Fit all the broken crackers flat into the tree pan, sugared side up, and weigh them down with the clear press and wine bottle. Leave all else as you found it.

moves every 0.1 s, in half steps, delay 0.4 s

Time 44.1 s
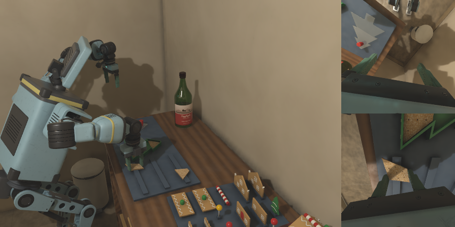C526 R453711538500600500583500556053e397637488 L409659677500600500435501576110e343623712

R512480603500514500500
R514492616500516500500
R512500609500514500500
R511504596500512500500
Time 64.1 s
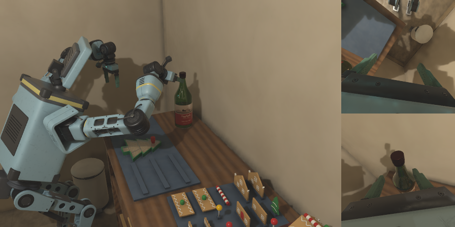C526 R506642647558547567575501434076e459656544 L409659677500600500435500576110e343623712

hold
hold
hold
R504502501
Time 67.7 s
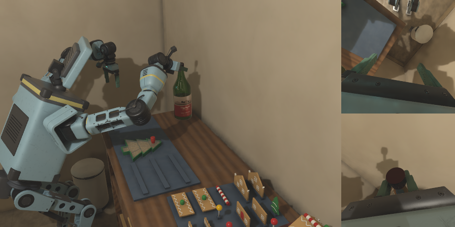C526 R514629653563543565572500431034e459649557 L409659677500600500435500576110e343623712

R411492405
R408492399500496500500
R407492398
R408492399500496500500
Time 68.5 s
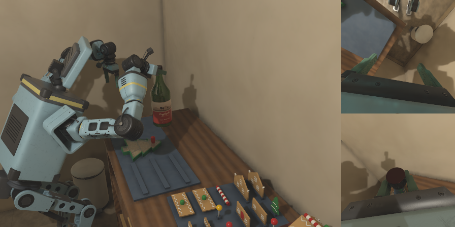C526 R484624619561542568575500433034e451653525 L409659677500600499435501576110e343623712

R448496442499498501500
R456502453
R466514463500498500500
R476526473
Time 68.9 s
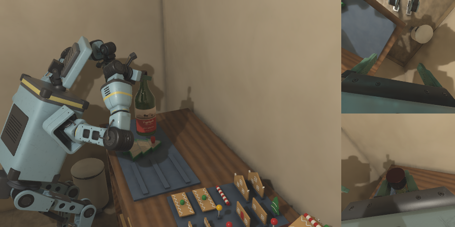C526 R467624599559542569576500435034e442658510 L409659677500600500435500576110e343623712

R486532486
R493534493
R497528497
R499520499
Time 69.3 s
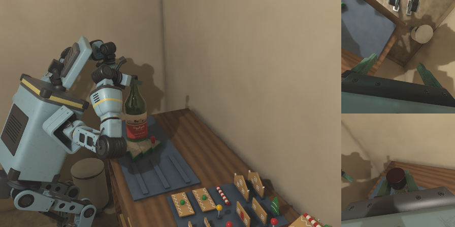C526 R457626589558542569577500436034e435662502 L409659677500600500435500576110e343623712

R497510500
R496506499
hold
R497498497
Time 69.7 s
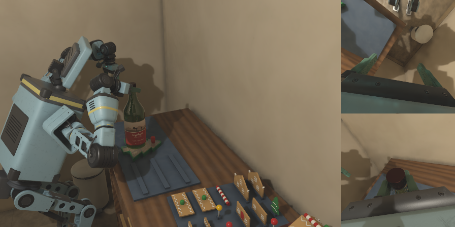C526 R456633587558542570577500436034e428667496 L409659677500600500435500576110e343623712

hold
hold
hold
R500502500500500500519
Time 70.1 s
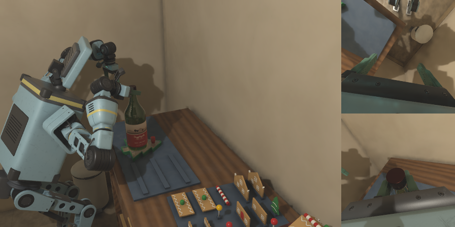C526 R456637587558542570577500436034e426668494 L409659677500600500435500576110e343623712

hold
R499504501
hold
hold
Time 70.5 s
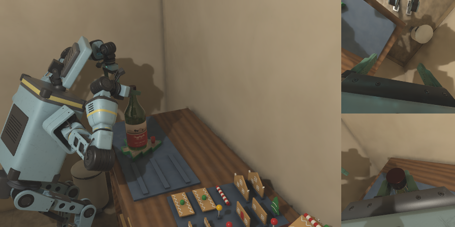C526 R456637587558542570577500436034e426668494 L409659677500600500435500576110e343623712

hold
R492492491500500500522
R482478479
R462450453
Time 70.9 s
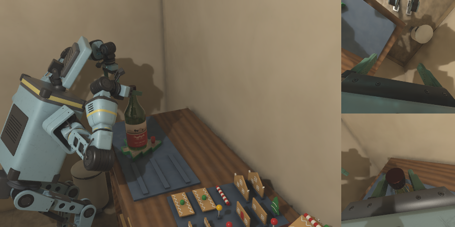C526 R456637587558542570577500436053e426668494 L409659677500600500435500576110e343623712

R444424432
R432412421
R435416423
R454440445499500501500
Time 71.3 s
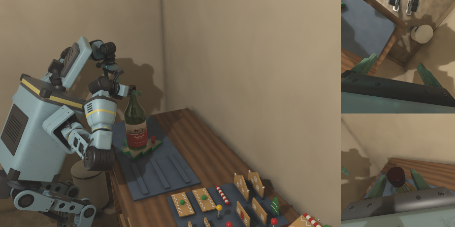C526 R454635585558542570577500436073e426668494 L409659677500600500435501576110e343623712

R473464467
R490486487
hold
R500500500
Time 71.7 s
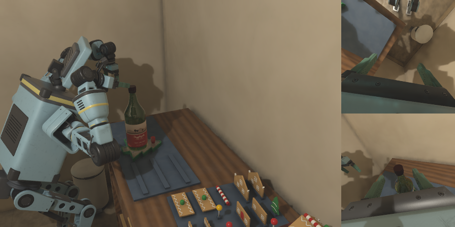C526 R443620571558542570577500436075e433662500 L409659677500600500435501576110e343623712

hold
hold
hold
hold
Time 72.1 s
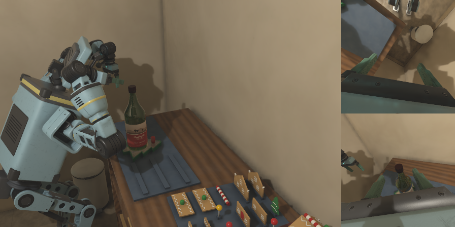C526 R437614565558542570577500436075e436657504 L409659677500600500435500576110e343623712

hold
hold
hold
hold
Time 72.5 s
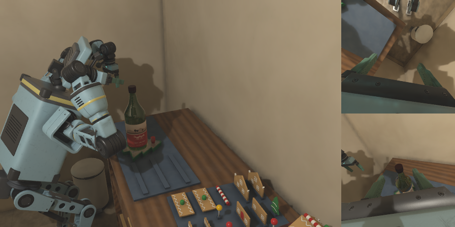C526 R437614565558542570577500436075e436657504 L409659677500600500435501576110e343623712

hold
hold
hold
hold
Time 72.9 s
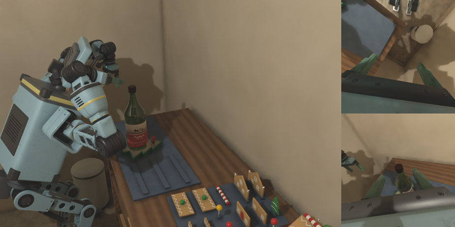C526 R437614565558542570577500436075e436657504 L409659677500600500435500576110e343623712

done
